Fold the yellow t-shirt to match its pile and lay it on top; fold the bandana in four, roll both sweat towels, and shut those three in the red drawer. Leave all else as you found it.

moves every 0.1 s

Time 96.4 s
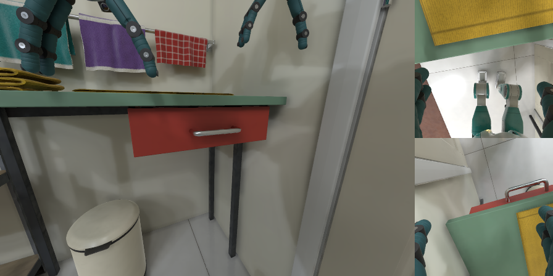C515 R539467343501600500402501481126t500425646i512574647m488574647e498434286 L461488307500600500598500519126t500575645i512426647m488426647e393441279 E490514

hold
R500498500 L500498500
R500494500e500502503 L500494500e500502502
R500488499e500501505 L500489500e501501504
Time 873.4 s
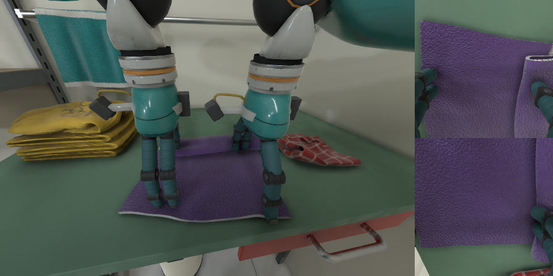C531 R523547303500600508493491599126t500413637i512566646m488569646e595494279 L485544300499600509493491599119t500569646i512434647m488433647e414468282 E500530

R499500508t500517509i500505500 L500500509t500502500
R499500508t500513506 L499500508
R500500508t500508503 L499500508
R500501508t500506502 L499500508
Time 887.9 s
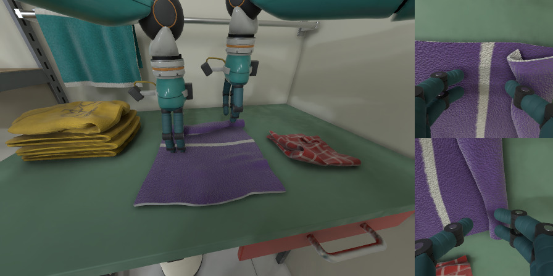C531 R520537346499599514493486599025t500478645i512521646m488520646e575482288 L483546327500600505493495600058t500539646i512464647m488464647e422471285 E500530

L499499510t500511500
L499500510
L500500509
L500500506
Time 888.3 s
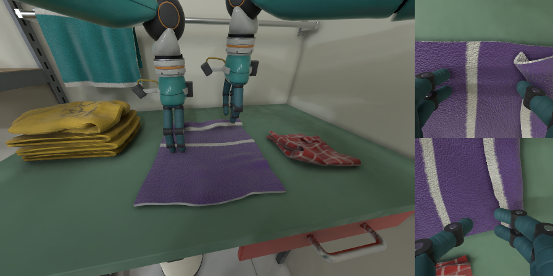C531 R520537346499599514493486599025t500478645i512521646m488520646e575482288 L483546331500600504493496600081t500549646i512451647m488452647e424472286 E500530

hold
hold
Lm500499500
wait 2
R500500502t500491500i500509500m500509500 L500493499t500495500i500504500m500504500e499492500
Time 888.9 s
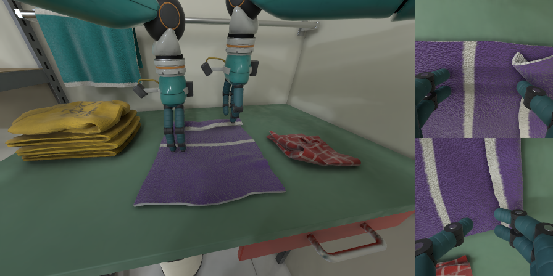C531 R520537346499599514493486599025t500478645i512521646m488520646e575482288 L483546332500600504493496600081t500550646i512451647m488451647e424472286 E500530

R500500504499500500500t500483500i500517500m500518500 L500486499501500500500
R499500504498500500500t500482500i500519500m500519500 L500482500i500505500m500504500
R499500504i500513500 L500483500501500500500i500505500m500504500
R500499505499500500500t500494500 L500481501m500504500
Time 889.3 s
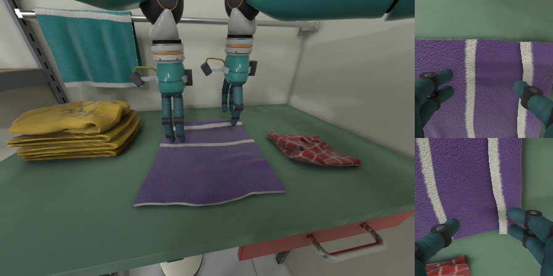C531 R519537348499599512493488599061t500460646i512539646m488539646e573482289 L482539331500600506493494600072t500545646i512456647m488456647e423467285 E500530

R500499505499500500500 L500483503501500500500t500498500i500503500
R499500504499500500500 L500490509t500499500i500501500m500501500
R499501504499500500500 L499497515t500496500i500504500m500503500
R500500505499500500500 L499500518t500498500i500501500m500501500
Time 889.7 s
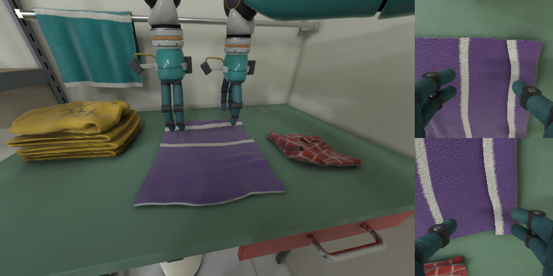C531 R519537349499599510493490599066t500458646i512541646m488541646e570481289 L482534335500600507493493600067t500543646i512459647m488459647e425465286 E500530

R500500505499500500500 L499501519t500497500i500503500m500503500
R500500504499500500500 L499500519t500500499i500499500m500499500
R500500504498500500500 L499500519t500501500m500499500
R500499505 L499500519t500501500
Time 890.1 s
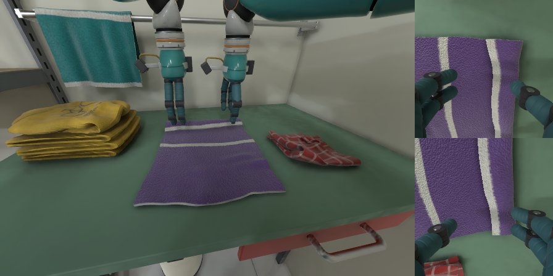C531 R519537351499600508493492599066t500458646i512541646m488541646e567480289 L482534344500600506493494600065t500542645i512460647m488459647e430467287 E500530

R499500504499500500500 L499501517
R499500502 L499501510
L500500503
hold
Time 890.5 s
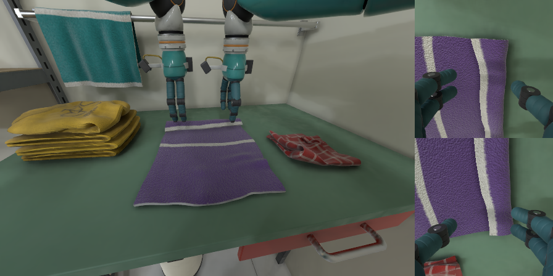C531 R519537352499600507493493600066t500458646i512541646m488541646e565480289 L481534348500600507493493600066t500542645i512459647m488459647e434468288 E500530

hold
R501500500
R502501498 L501500498 B502500501
R505501494500501500500 L504500495500501500500 B506501503
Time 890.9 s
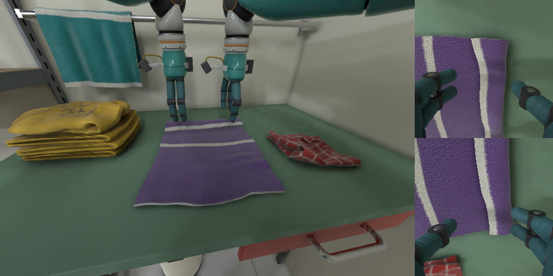C531 R519537352499600507493493600066t500458646i512541646m488541646e566480290 L482534348500600507493493600066t500542645i512459647m488459647e434468288 E500530

R507500491 L506500493 B509502505
R507501490500501500500 L507501492500501500500 B510502505
R506500491 L506500492e499495500 B510501505
R505500492 L505499493 B507501504
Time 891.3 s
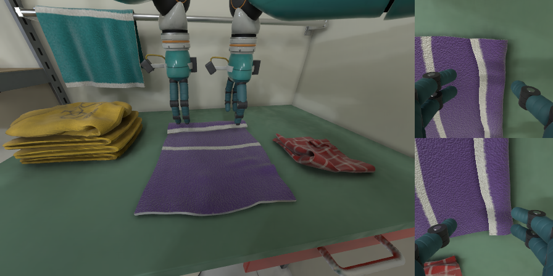C531 R522537348500600508495492600066t500458646i512541646m488541646e573481288 L484534344500600507495493600066t500542645i512459647m488459647e433467287 E500530

R503500496499501500500 B503501502
hold
R499499499500500500500 L500500499
hold
